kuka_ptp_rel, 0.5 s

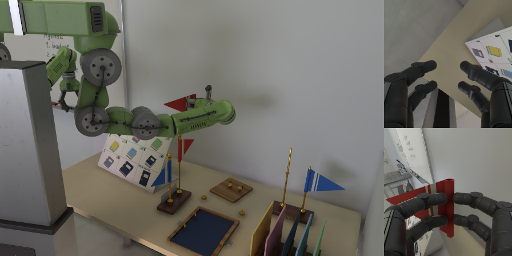R joints 58 -14 79 33 122 -118 52, 512 -415 411, 79 60 -14, 59 -80 -10, 7, tips 19 -8 130, 18 14 130, -18 14 131, -18 -9 130. L joints 0 0 87 26 121 147 -129, 547 194 334, 0 0 -100, 35 -94 0, 34, tips 18 25 147, 18 -25 146, -18 -25 146, -18 25 146. Torso joints 839. Base. Camera -803 -634 815, 92 16 -36, 18 -98 2

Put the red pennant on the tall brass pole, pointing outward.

R: PTP_REL {A1 8.10, A2 -0.53, A3 -7.56, A4 2.41, A5 -1.42, A6 15.38, A7 -17.72}
R: GRIP(0.0)
L: PTP_REL {A1 0.02, A2 0.13, A3 -0.14, A4 -0.02, A5 0.04, A6 -0.05, A7 0.02}
L: GRIP(34.6)
